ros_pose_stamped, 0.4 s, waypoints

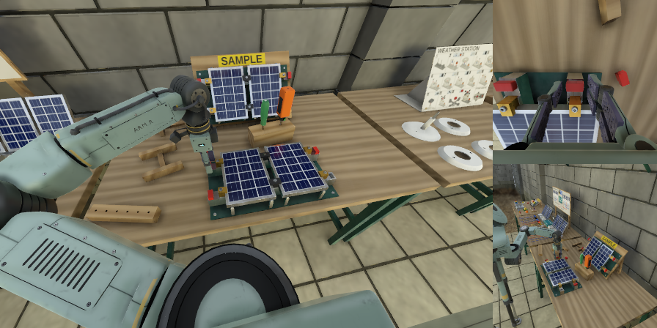R 631 39 914, 0 0 -100, 100 0 0, 44. Base. Head -11 49. Camera 233 -15 1340, 65 -13 -75, -20 -98 0
pose: {position: {x: 0.6313, y: 0.0388, z: 0.9139}, orientation: {x: -0.709, y: -0.706, z: 0.002, w: 0.000}}
gripper: {position: 0.0439}
base: {forward: 0.0000, left: 0.0000, turn_left: 0.000}
head: {pan: -0.199, tilt: 0.849}

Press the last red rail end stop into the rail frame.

pose: {position: {x: 0.6366, y: 0.0390, z: 0.9349}, orientation: {x: -0.733, y: -0.681, z: 0.002, w: 0.000}}
base: {forward: 0.0001, left: -0.0001, turn_left: 0.000}
